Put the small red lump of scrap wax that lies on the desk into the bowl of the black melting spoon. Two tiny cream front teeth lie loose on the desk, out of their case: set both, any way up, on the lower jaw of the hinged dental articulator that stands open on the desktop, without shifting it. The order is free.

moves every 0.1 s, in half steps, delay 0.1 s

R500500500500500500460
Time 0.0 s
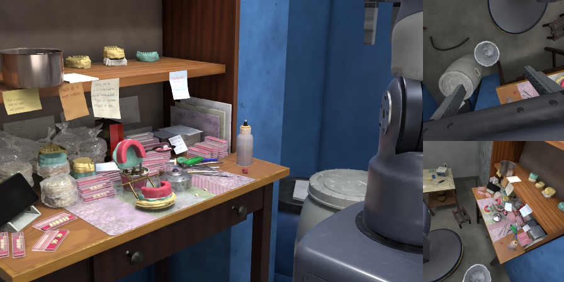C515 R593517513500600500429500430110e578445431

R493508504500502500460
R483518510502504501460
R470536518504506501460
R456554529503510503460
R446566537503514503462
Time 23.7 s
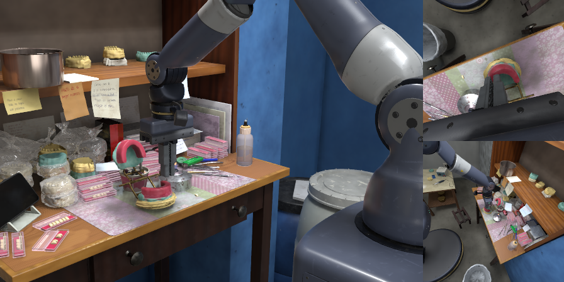C515 R477590502500600500425500434004e524475460

R500508485500486500500
R502504492
hold
hold
R502506501
R502514501
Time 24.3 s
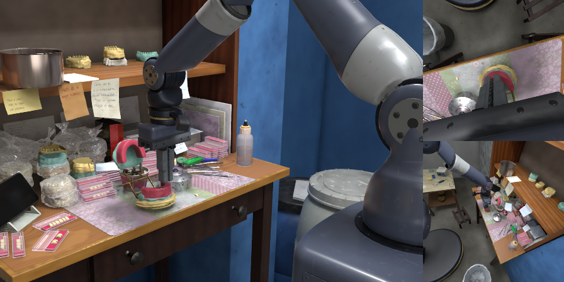C515 R477591499500600500431500428004e523475458

R500516500
R501512498500500500510
hold
hold
hold
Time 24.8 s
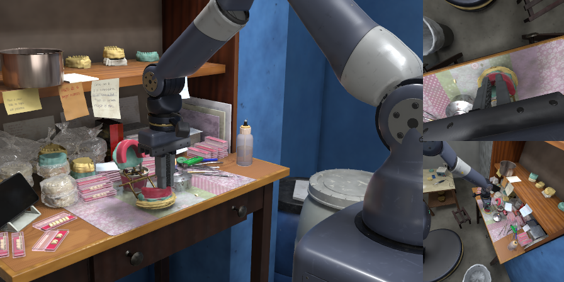C515 R477595499500600500431500428014e521477459

hold
hold
hold
R504484501
R510468507499500502510
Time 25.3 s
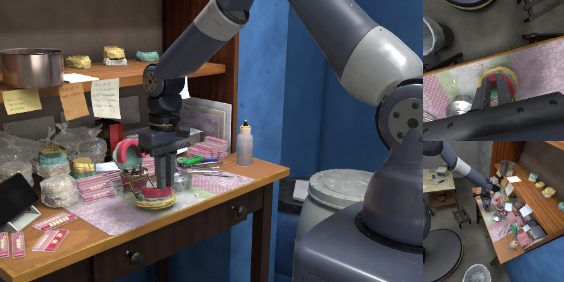C515 R477594499500600500431500428014e521477459

R532464526
R554474544
R564504553500502500500
R559536554
R545560548
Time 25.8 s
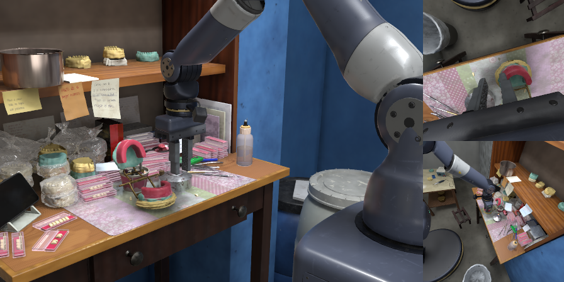C515 R487589507499600500430499428024e529473462

R530568540
R517554528502502499500
R510536515
R505516505
hold
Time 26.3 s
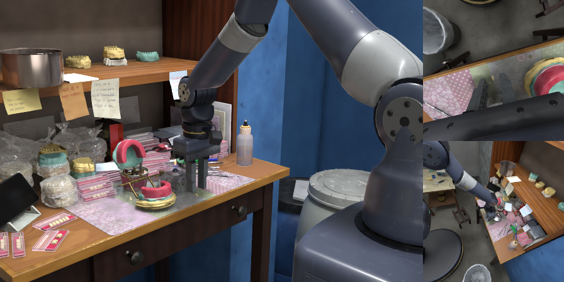C515 R494604517500600500429500429024e528483472

R500498500
hold
R501500498499500502497
R501502498
R502504501
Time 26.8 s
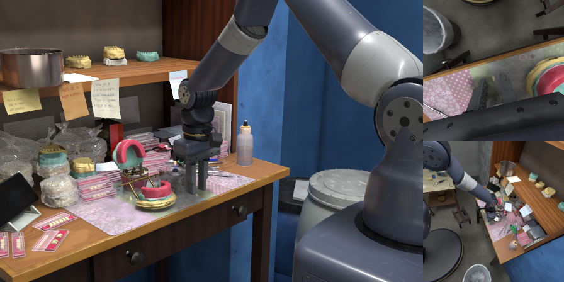C515 R494605517500600500429500429023e528483472

R501508502500500500497
R500510500
R501510498
R501508498
R502510499
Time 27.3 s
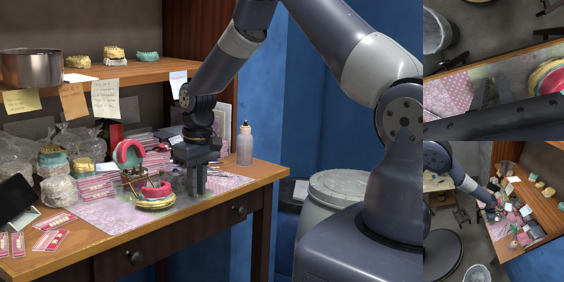C515 R494607517500600500429500429018e528485473

R502498499
R502498499500500500497
hold
hold
R500498500
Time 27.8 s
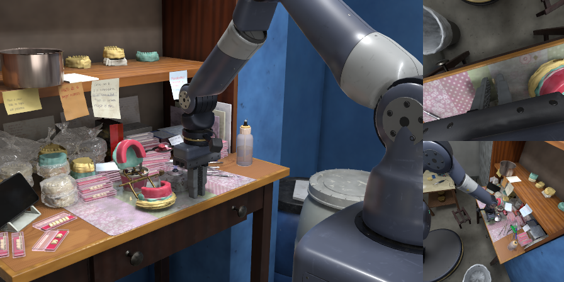C515 R494607517500600500429500429015e528485473

hold
R501498498500500500497
R502500499
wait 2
R502500501500500500497
hold
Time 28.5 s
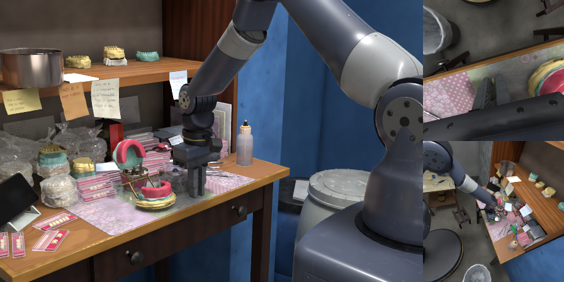C515 R494607517500600500429500429012e528485473

R501500498500500500497
hold
hold
hold
R499484498500502500500
